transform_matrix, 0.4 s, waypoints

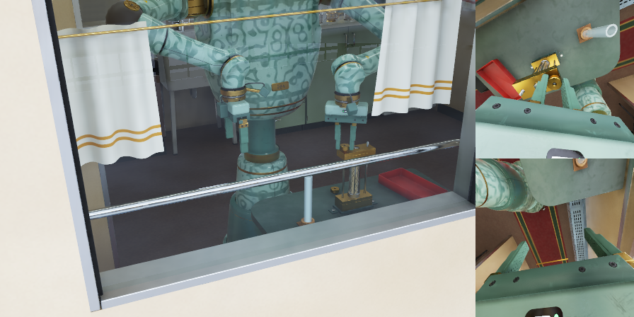R 292 -216 240, 0 1 -100, 100 -7 0, 110. L 399 67 208, 0 0 -100, -63 -78 0, 27. Base. Camera 1544 -742 778, -84 36 -40, 40 91 -4
right matrix: 0.071 0.997 0.003 0.292 0.997 -0.071 0.014 -0.216 0.014 0.002 -1.000 0.240; gripper: 0.110
left matrix: 0.777 -0.630 0.002 0.399 -0.630 -0.777 -0.003 0.067 0.003 0.001 -1.000 0.208; gripper: 0.027
base: 0.000 0.000 0.000

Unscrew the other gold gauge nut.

right matrix: 0.071 0.997 0.004 0.291 0.997 -0.071 0.014 -0.216 0.014 0.003 -1.000 0.240
left matrix: 0.961 0.275 -0.010 0.396 0.275 -0.961 0.000 0.068 -0.010 -0.003 -1.000 0.208; gripper: 0.000
